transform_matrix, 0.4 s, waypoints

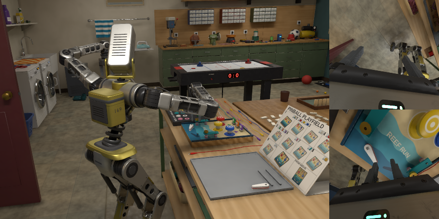R 464 -189 118, 1 0 -100, 28 -96 0, 35. L 294 448 359, 0 0 -100, 0 -100 0, 110. Base. Camera -912 -1145 748, 71 63 -32, 65 -75 -3
right matrix: 0.959 0.282 0.007 0.464 0.282 -0.959 0.000 -0.189 0.007 0.002 -1.000 0.118; gripper: 0.035
left matrix: 1.000 0.000 0.000 0.294 0.000 -1.000 0.000 0.448 0.000 0.000 -1.000 0.359; gripper: 0.110
base: 0.000 0.000 0.000

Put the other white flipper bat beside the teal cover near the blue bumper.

right matrix: 0.998 0.062 0.004 0.397 0.062 -0.998 0.002 -0.320 0.004 -0.001 -1.000 0.111; gripper: 0.038
left matrix: 1.000 0.000 0.000 0.294 0.000 -1.000 0.001 0.448 0.000 -0.001 -1.000 0.359
